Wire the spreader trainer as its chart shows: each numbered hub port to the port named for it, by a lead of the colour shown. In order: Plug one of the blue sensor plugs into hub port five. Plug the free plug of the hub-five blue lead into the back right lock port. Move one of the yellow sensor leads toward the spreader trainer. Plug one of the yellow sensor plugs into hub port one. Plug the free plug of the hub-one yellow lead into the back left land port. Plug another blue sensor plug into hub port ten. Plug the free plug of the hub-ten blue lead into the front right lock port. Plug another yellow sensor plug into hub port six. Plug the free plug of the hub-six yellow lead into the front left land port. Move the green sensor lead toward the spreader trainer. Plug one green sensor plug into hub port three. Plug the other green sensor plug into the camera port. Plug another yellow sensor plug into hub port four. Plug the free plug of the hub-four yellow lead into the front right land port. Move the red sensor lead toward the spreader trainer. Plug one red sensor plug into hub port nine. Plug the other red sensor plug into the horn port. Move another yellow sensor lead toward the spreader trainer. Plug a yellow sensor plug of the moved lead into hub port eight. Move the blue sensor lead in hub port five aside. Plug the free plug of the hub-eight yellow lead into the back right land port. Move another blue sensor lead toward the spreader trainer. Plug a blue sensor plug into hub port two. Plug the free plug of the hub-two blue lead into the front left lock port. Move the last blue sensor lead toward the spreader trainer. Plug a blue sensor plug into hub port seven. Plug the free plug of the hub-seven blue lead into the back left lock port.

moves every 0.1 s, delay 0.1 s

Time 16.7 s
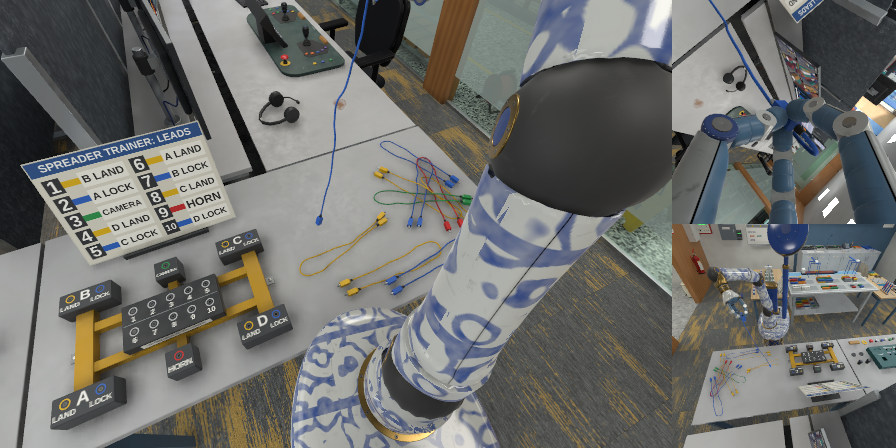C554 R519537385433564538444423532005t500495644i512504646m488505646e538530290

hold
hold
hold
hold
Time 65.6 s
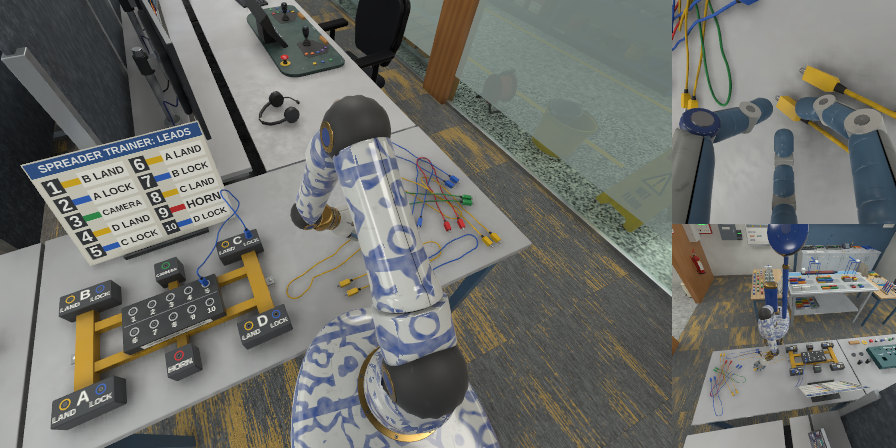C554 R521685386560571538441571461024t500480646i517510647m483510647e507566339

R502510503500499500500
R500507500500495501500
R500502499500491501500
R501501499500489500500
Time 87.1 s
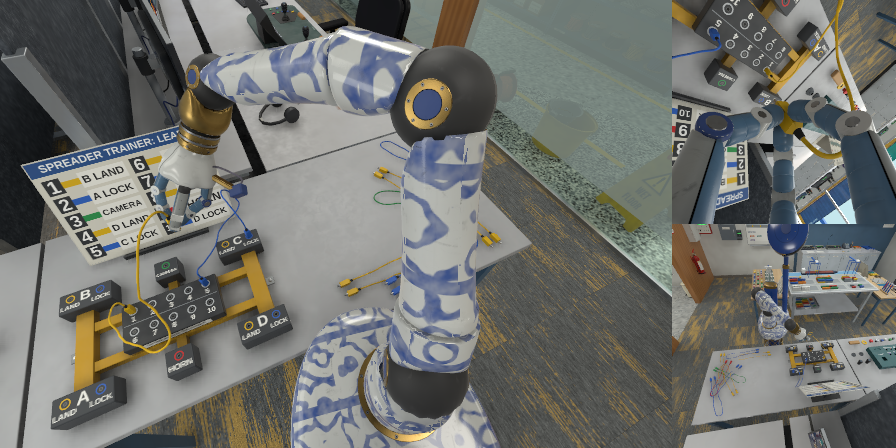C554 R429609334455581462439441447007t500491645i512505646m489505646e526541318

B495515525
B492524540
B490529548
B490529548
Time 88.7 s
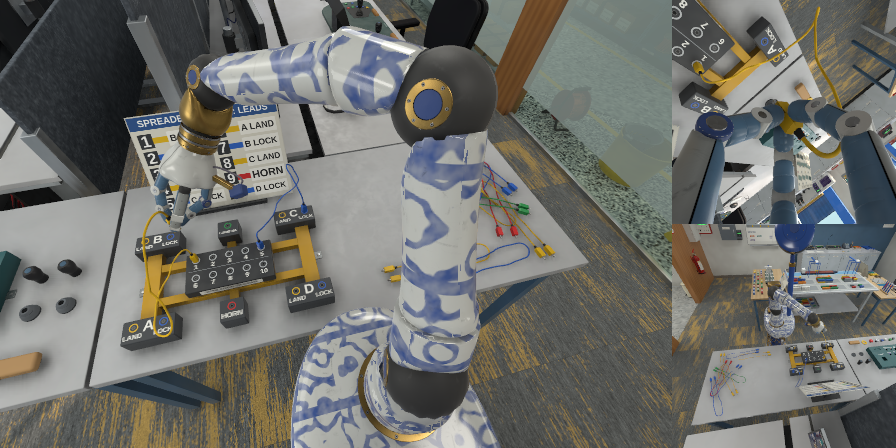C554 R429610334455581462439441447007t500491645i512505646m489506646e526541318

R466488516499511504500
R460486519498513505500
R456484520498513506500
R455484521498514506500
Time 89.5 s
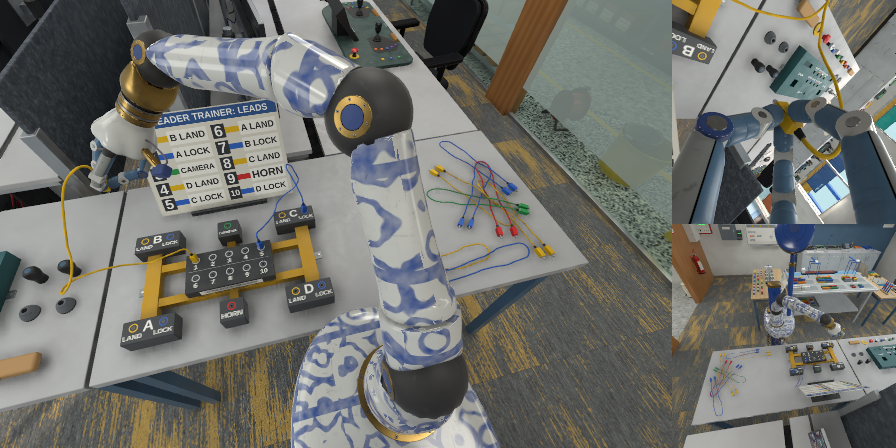C554 R396598349434572476434430473007t500491645i512505646m489506646e508550325

R450502515499515508500
R450506514499516508500
R449511511499516508500
R450516509500516508500
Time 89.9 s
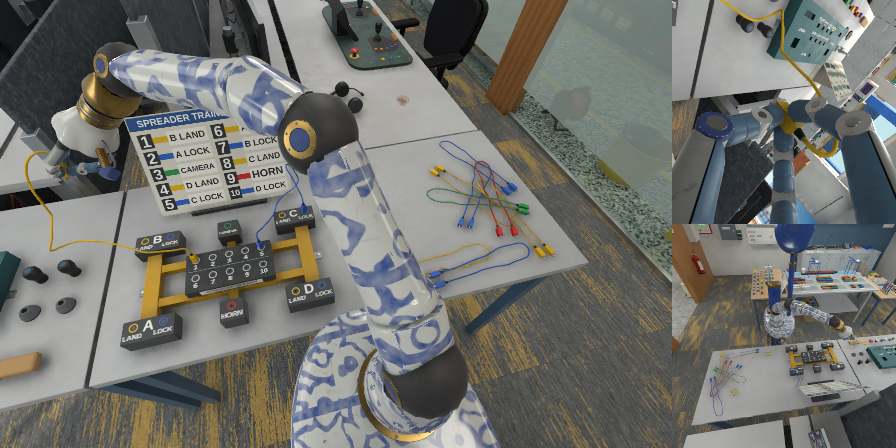C554 R374599357424564490437423489007t500491645i512505646m489506646e494558326

R451520507501516508500
R452523505501515508500
R454526505501515508500
R458530506500515507500m518496490
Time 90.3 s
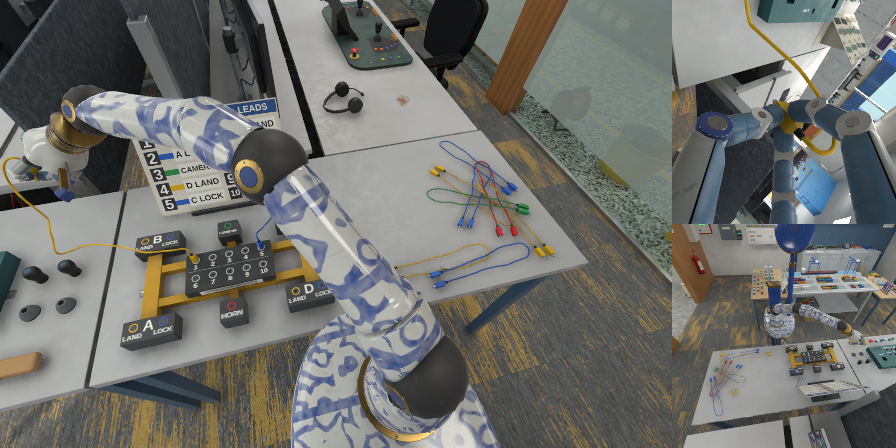C554 R353606360417556506444417502007t500491645i512505646m489506646e478569322

R473537506499514503500
R492543507498513498500
R514541507497510492500
R530538507496507488500
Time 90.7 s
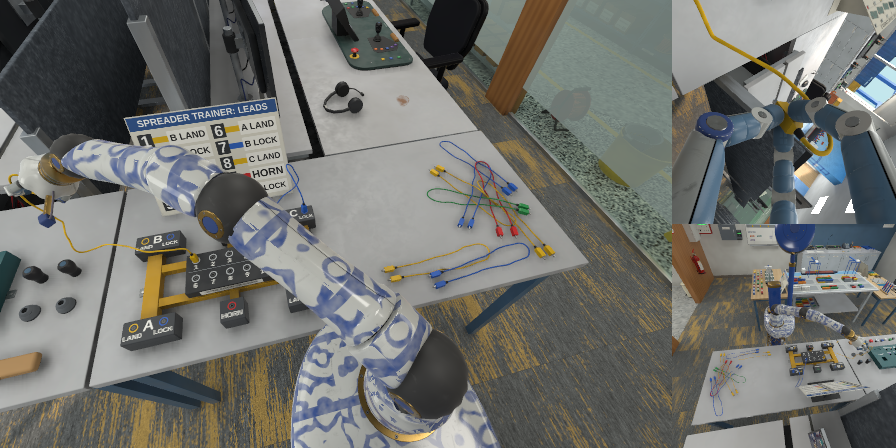C554 R341622364418553522449415514007t500491645i512505646m489506646e466580316

R538535507496505486500
R539534506495504485500
R538535505495504485500
R534536505496503486500
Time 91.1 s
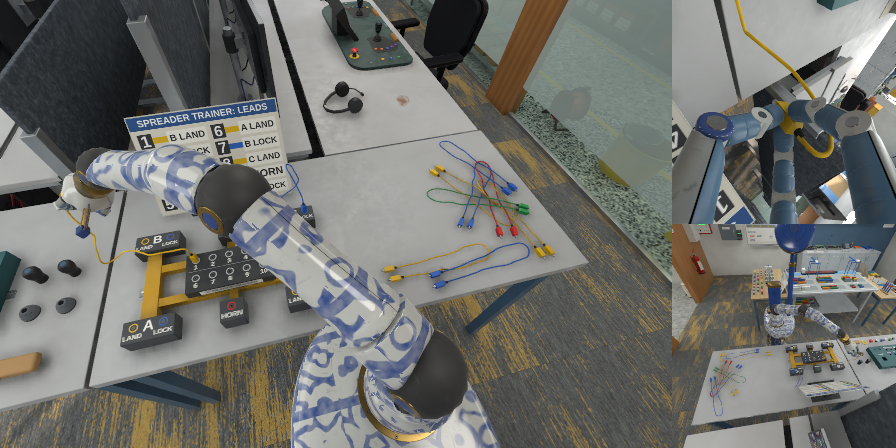C554 R356638367431568524436427524007t500491645i512505646m489506646e469574316

R525536504498502489500
R517537502498502493500
R508536501
R504534500500500498500
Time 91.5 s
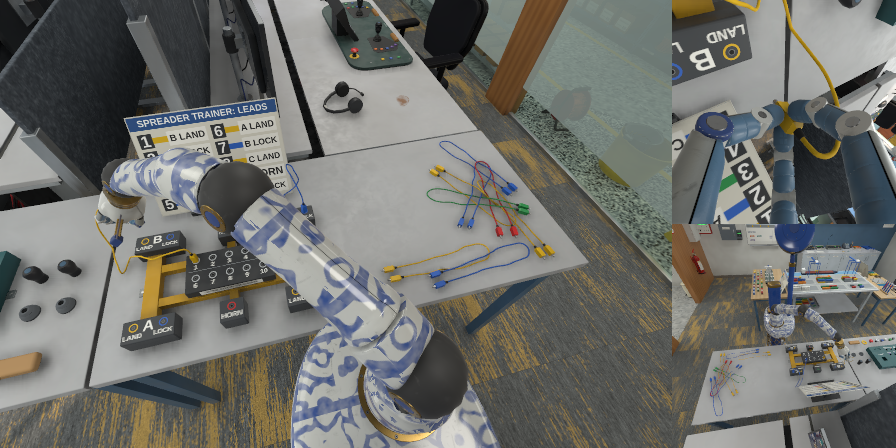C554 R367654368443579523427439529007t500491645i512505646m489506646e469575317

R501530500
R500526499
R500515500
hold
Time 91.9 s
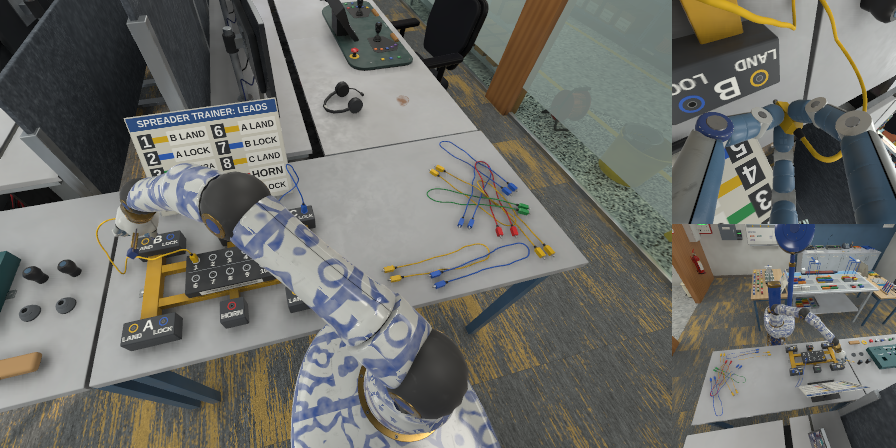C554 R368667368445580523426440529007t500491645i512505646m489506646e467582318

hold
hold
R500504499498500500500
R500508499497499499500
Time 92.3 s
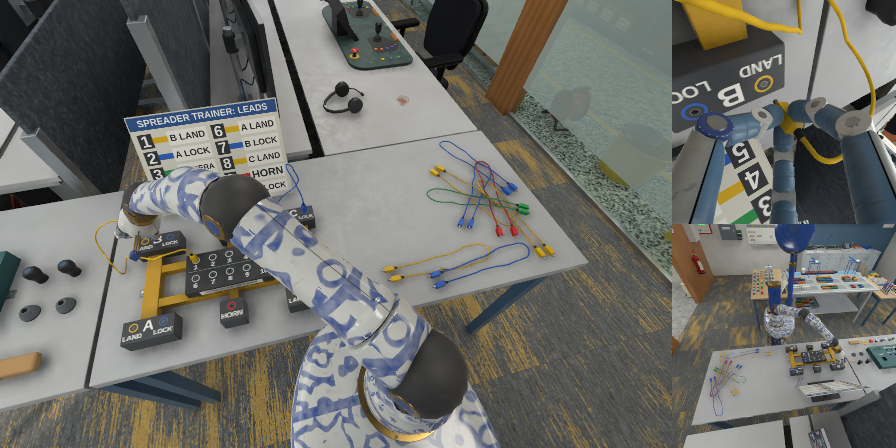C554 R368669368445580523426440529007t500491645i512505646m489506646e466582318

R500510500
R500508500499499500500
R500507500499499500500
R500507500
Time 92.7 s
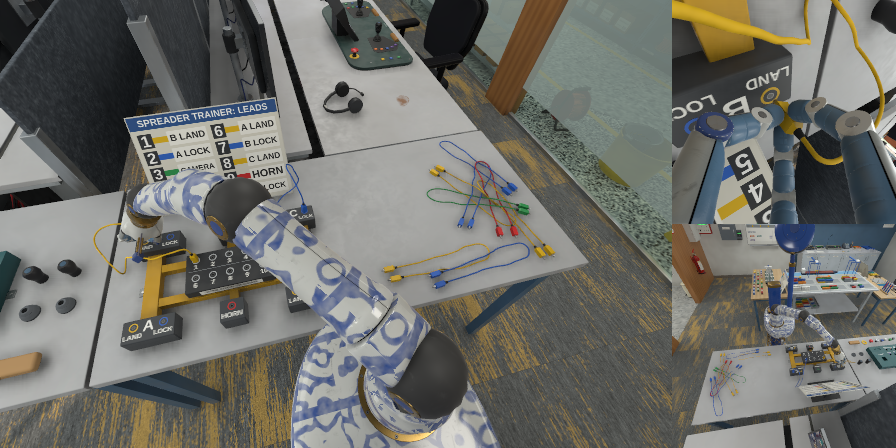C554 R368673368445581520425442530007t500491645i512505646m489506646e466586320

R500507500
R500506500
hold
hold
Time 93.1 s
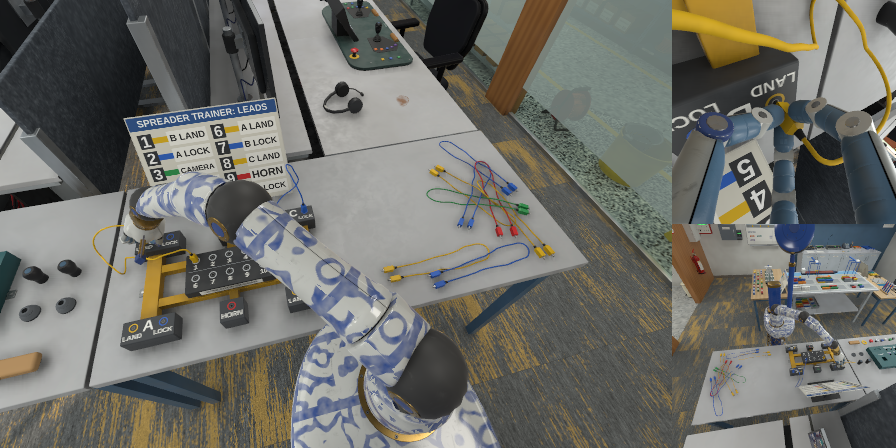C554 R368675368445581520425441530007t500492645i512506646m489506646e466588321

R500503500
hold
Rt500502499i476493485m523493486
R500505500t500507497i472491481m527491482
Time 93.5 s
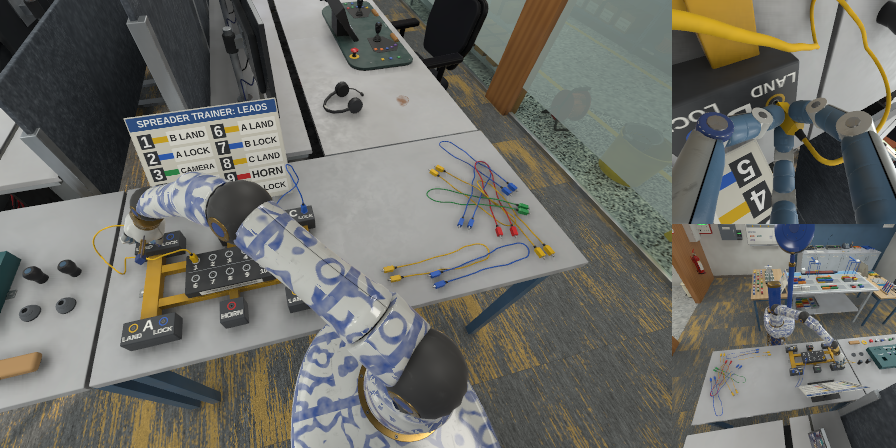C554 R368675368445581520425441530007t500492644i512506646m489506646e466588321

R500507500i471490480m528490481
R501508500t500506497i473491482m528491481
R500508500m527491482
R500510500
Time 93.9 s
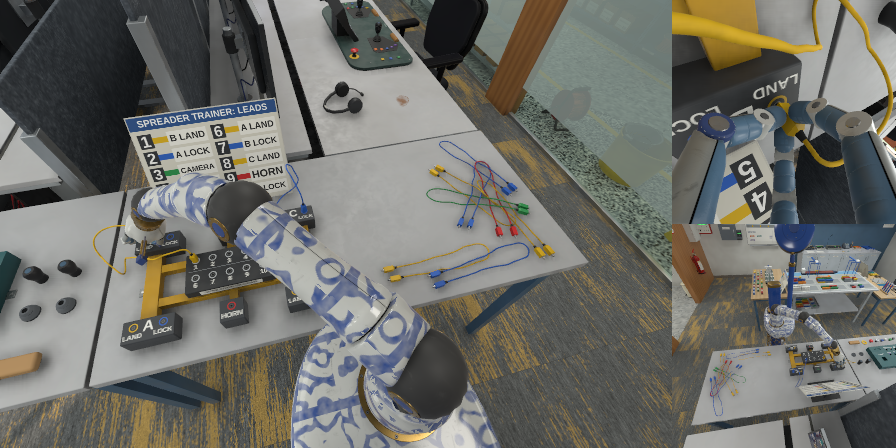C554 R368676368444581520425441530006t500493644i512506646m489507646e466588321

R500511500t500504498
hold
Ri472491481
Rt500503499
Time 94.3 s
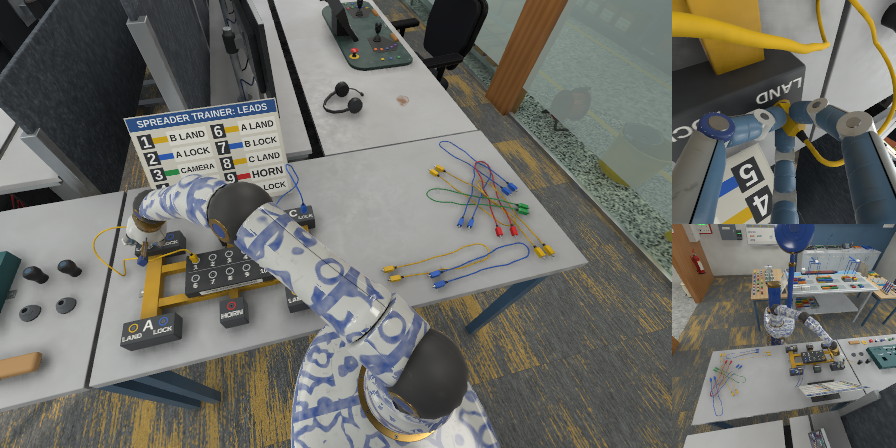C554 R368677368444581520425441530006t500494644i512507646m489507645e465589321

Rm527491481
hold
Rt500503499
hold
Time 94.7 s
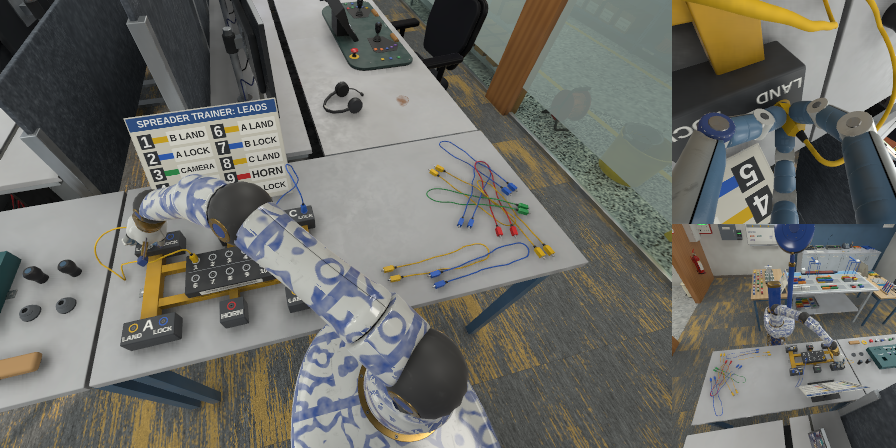C554 R368677368444581520425441530006t500493644i512507645m489507645e465589322

hold
hold
hold
hold
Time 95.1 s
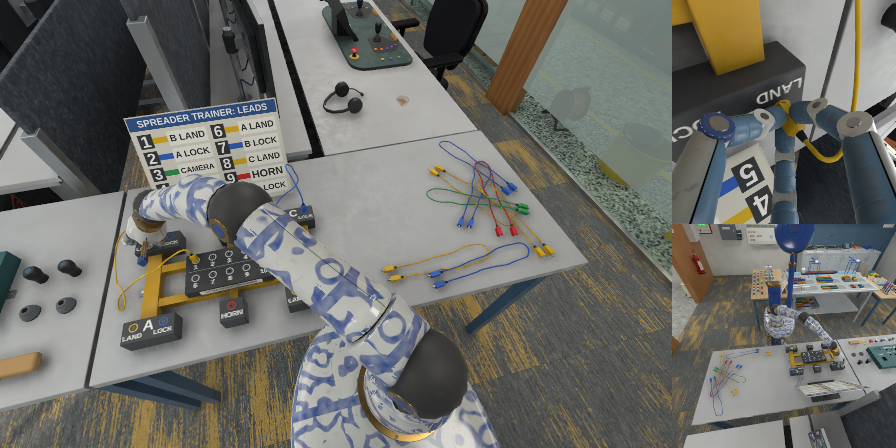C554 R368677368444581520425441530006t500493644i512507645m489507645e465589322

R500504500i471491481
R500502500m528491481
R499499500
R499498500t500503499
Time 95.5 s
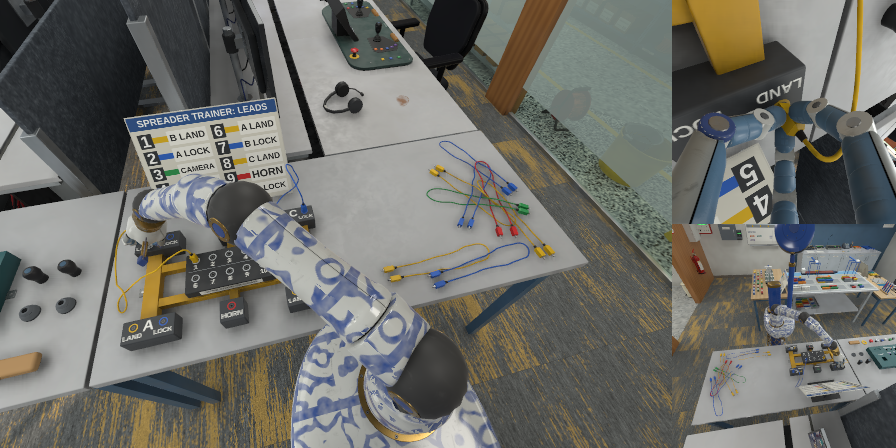C554 R368677368445581520425441530006t500493644i512506645m489507645e466589321

R500498500i471492480
R500498500
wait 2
Rt500502499i485495492m515495492
Rt500501500i499500500m501500500
Rt500499500i501501500m499501500
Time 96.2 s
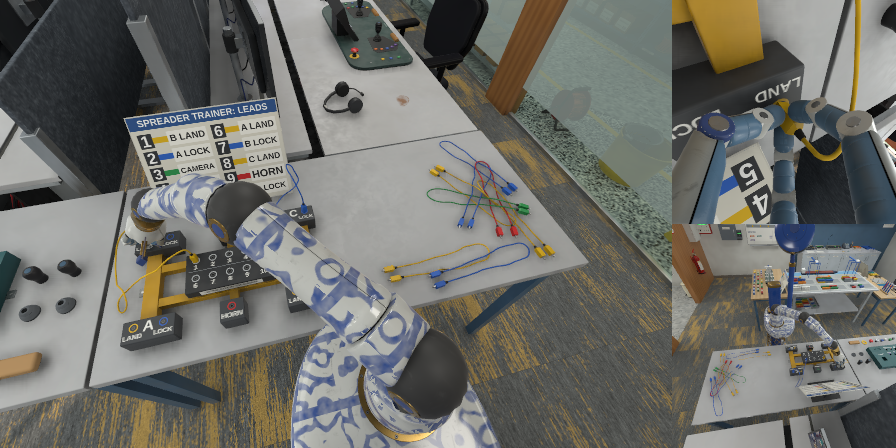C554 R368676368445581520424442530007t500492645i512505646m489506646e466589321

Rt500499500
Rt500498499i501502499m499501499
Rt500497500i501502500m498502500
Rt500491500i504504500m495504500
Rt500492502
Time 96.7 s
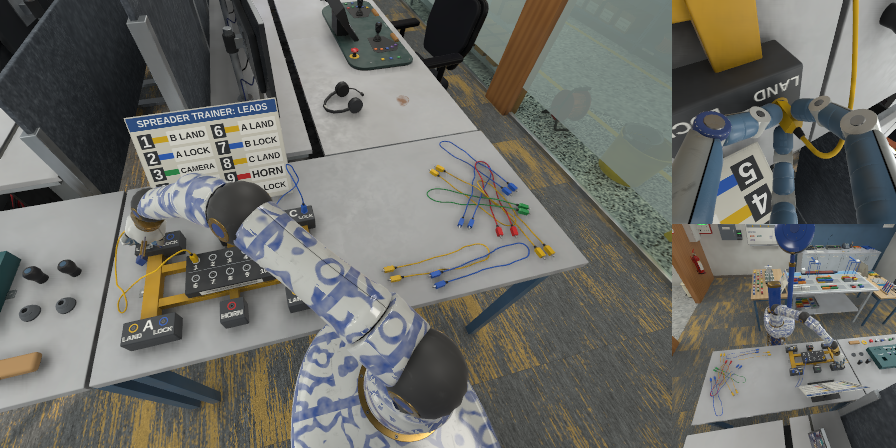C554 R368676368445581520424442530013t500489645i515507646m486507646e466588321

Ri503502501m498502501
Rt500497501i500500501m500500501
R503497499t500496501
R508491497
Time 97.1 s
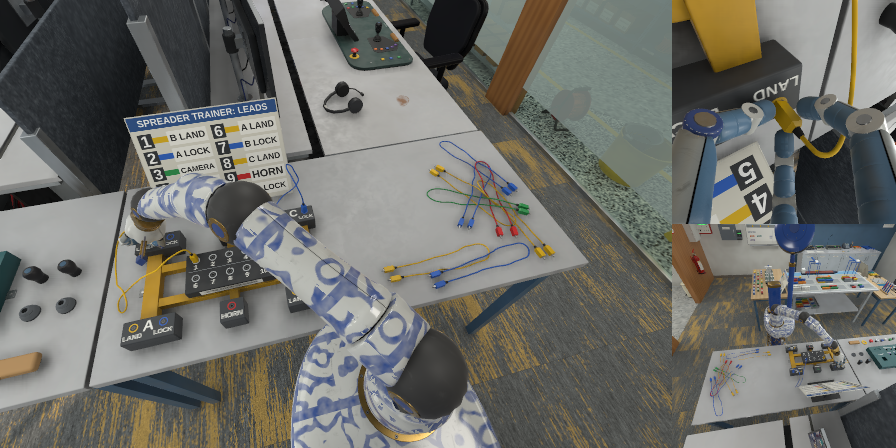C554 R368676368445581520424442530023t500483646i518510647m483510646e466588321

R512484495
R514480495
R514473495t500501500
R514461495
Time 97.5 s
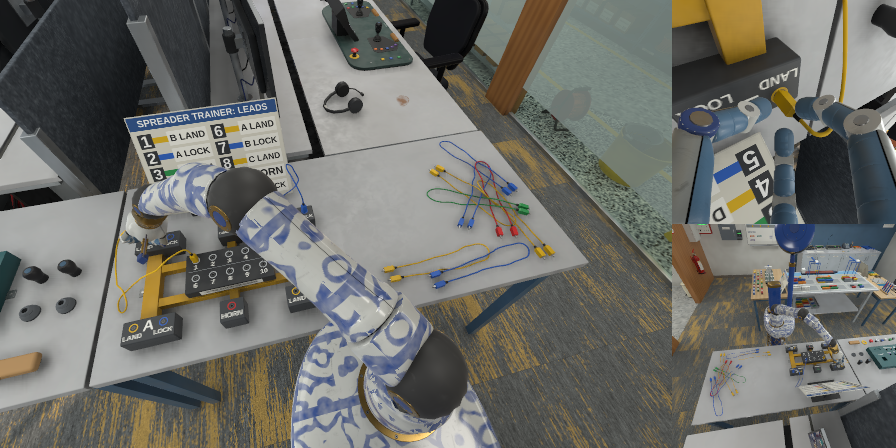C554 R372670366445581520425441530024t500479647i517510647m483510647e469580320

R519454494498502500500
R526454494495505501500
R534459495492508501500
R540466496489510502500
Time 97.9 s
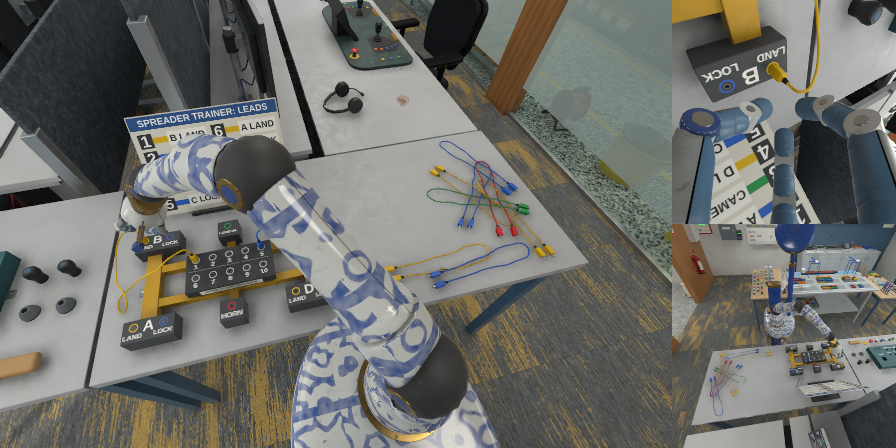C554 R381652364445581520427441534023t500481646i517510647m483510647e479563317

R545474496487512502500
R548482496486513502500
R550488496485513502500
R551493497485513501500
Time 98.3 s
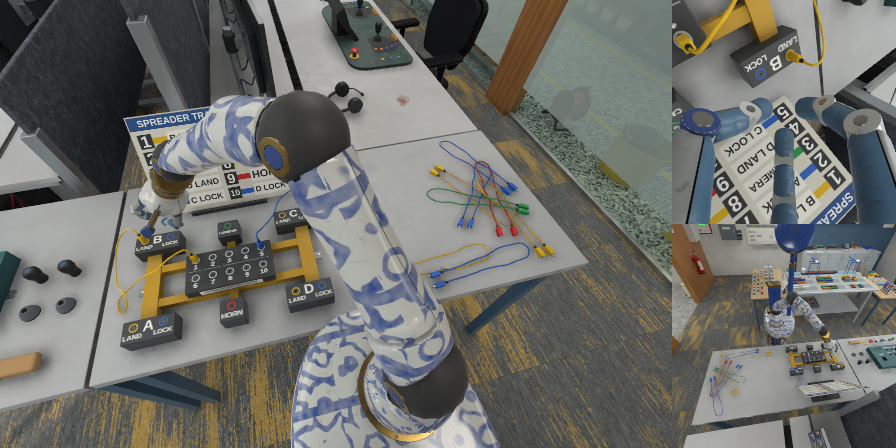C554 R400641362444582515437446556023t500481646i517510647m483510647e495549316

R551497497485513501500
R551499496485512501500
R552500496485512501500
R552500497485513500500
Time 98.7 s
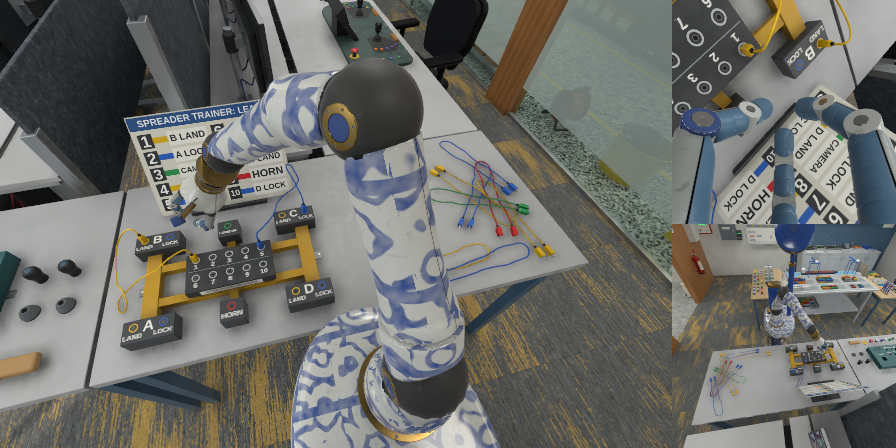C554 R422639360445583509451459577023t500481646i517510647m483510647e511542315

R552501496485513500500
R552501496486513500500
R553500497486513500500
R554500497486513500500
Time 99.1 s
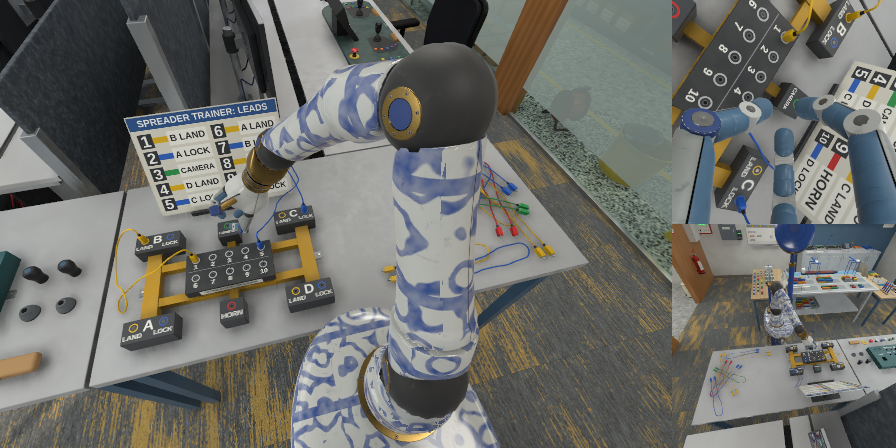C554 R444640358445584503468476592023t500481646i517510647m483510647e524537311

R554501497486513499500
R554501496486513499500
R554501496486514499500
R555500497486514500500
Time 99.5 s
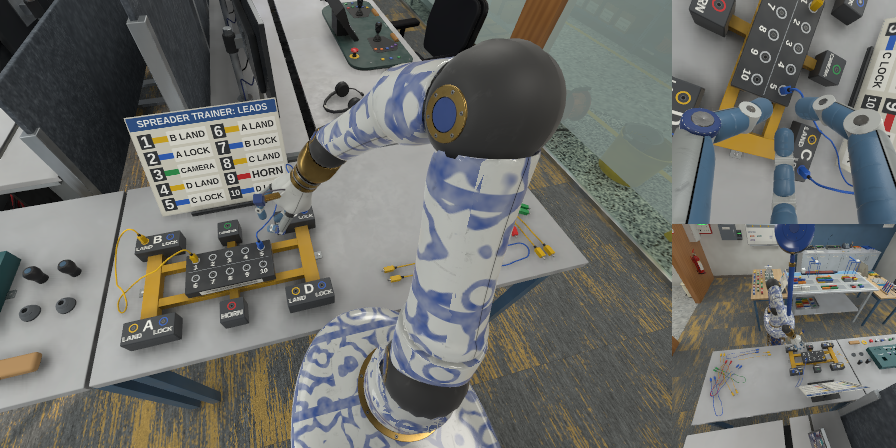C554 R468640356445584497488495599023t500481646i517510647m483510647e532534304

R555500497486514500500
R555501496486514500500
R555501496487513499500
R556501496487513499500
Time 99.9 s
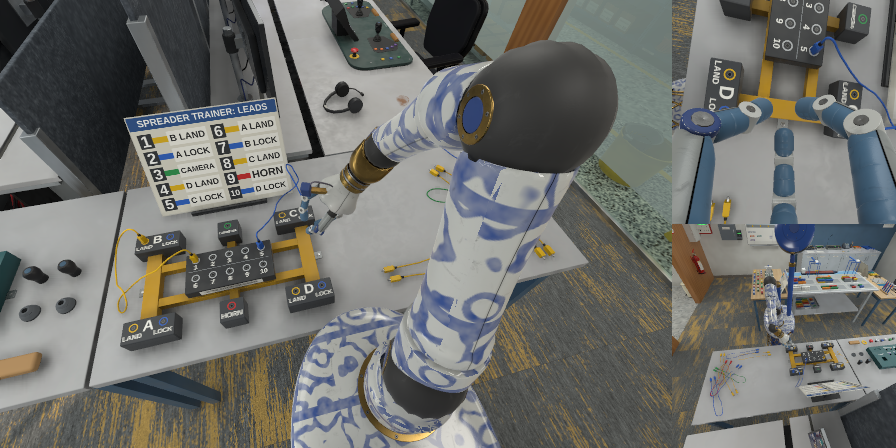C554 R491640354444582493509515598023t500481646i517510647m483510647e537532300

R556501497487514498500
R555501497487514497500
R556501496487514497500
R556501496488514498500
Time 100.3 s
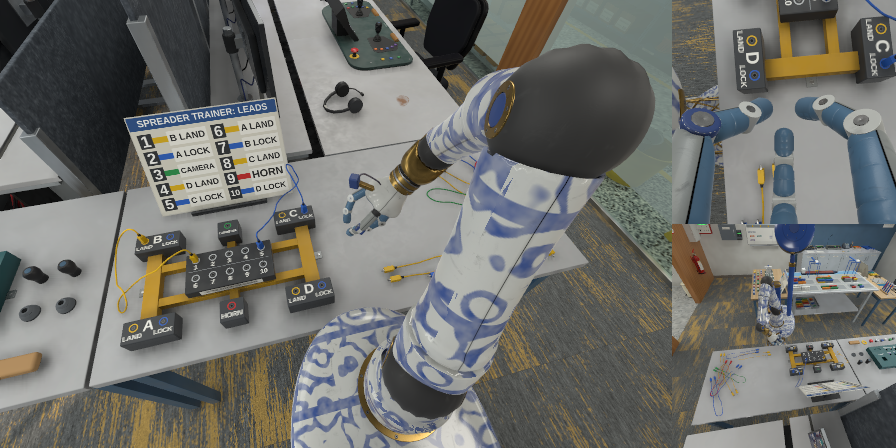C554 R515640352443582490530532590023t500481646i517510647m483510647e542533300

R556501496488515497500
R556501496488515497500
R556501496488514497500
R557502496488514497500
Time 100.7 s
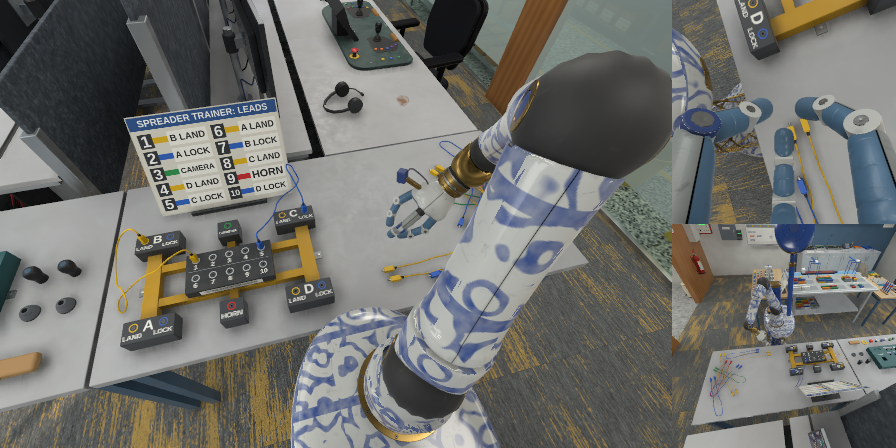C554 R538641349443581488549545575023t500481646i517510647m483510647e549535302

R556502496487514497500
R556501496487514497500
R556504496487514497500
R555509496487514497500
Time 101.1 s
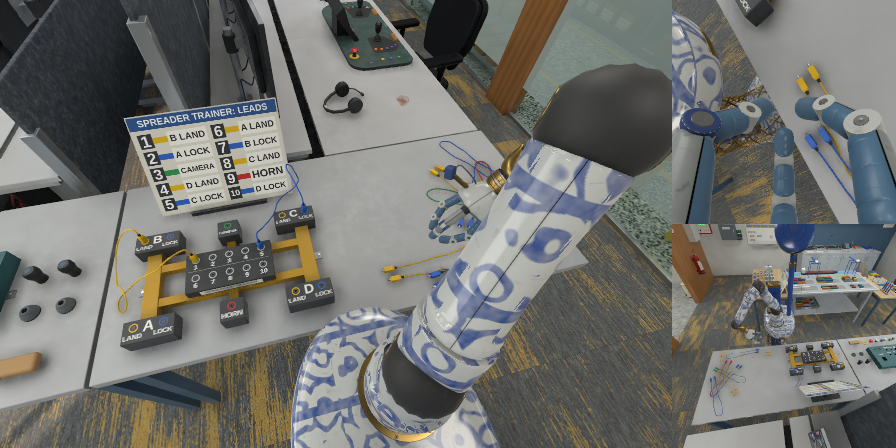C554 R562641347443581486565555553023t500481646i517510647m483510647e558540307

R549520496488512499500
R541533496488510500500
R527545496490508502500
R512552497494504503500
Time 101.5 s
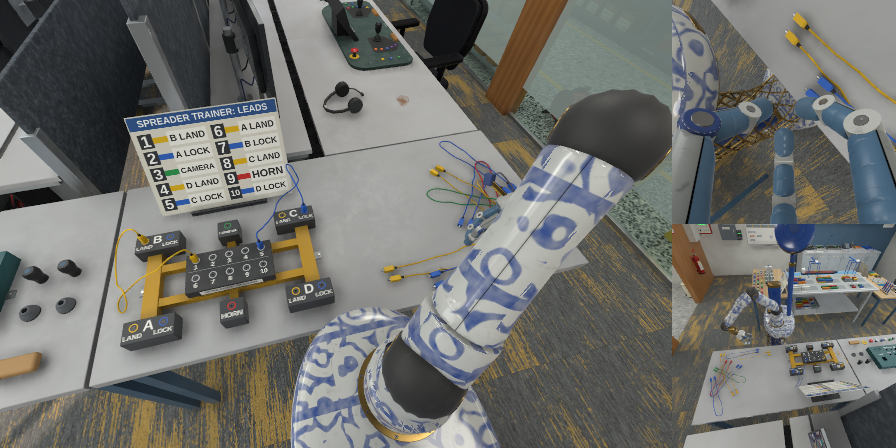C554 R583649345441579482573562530023t500481646i517510647m483510647e570551315

R502554497497502504500
R496553498498501504500
R495547498499500504500
R496536499500500503500
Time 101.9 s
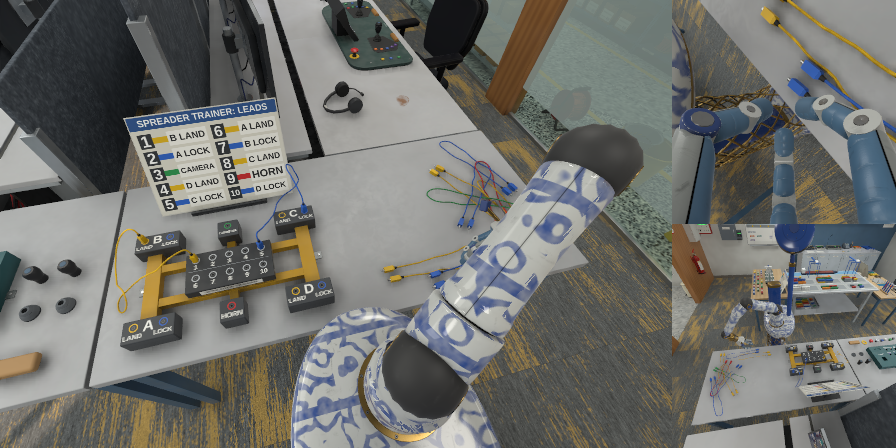C554 R585671344435573479569569522023t500481646i517510647m483510647e580567324

R497522499500500501500
hold
R500502500
hold
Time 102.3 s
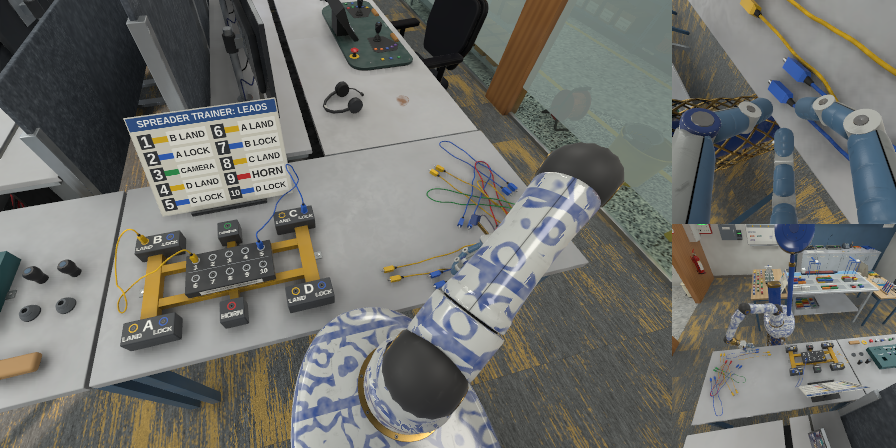C554 R583682344433571478567571522023t500481646i517510647m483510647e584575326

hold
R497500498500505500500
R493502496500510499500
R491503494500514499500
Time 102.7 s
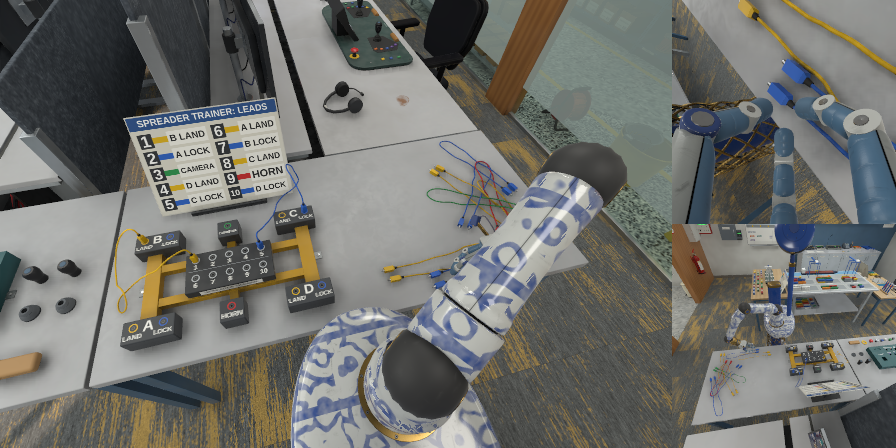C554 R583682343432571481569570519023t500481646i517510647m483510647e584574326

R488504493500516499500
R488505493500517500500
R489505493500516501500
R490507494500513501500
